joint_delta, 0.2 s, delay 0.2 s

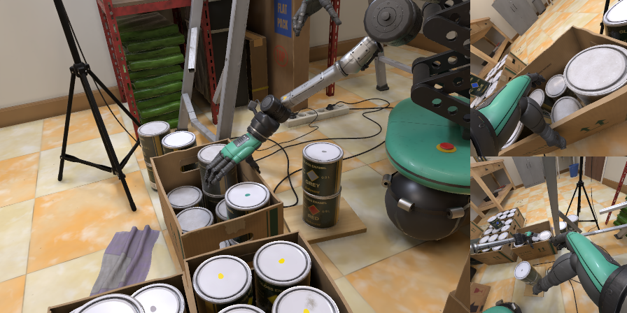R joints 27 34 -25 120 63 -55 26, 465 -12 543, -33 68 -65, 93 37 -8, 96, tips 15 -12 123, 21 106 124, 4 106 125, -13 107 122, -28 104 102. L joints 45 16 -20 41 -34 -35 90, 602 377 222, 9 8 -99, -71 -70 -12, 96, tips 15 26 115, 21 -119 116, 4 -119 117, -12 -120 113, -28 -116 93. Torso joints 15. Camera 235 1125 791, 37 -77 -52, -92 -39 -8

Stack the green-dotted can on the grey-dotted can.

L500502505501509501489500t496495502i500500500m500500500r500500500l500500500
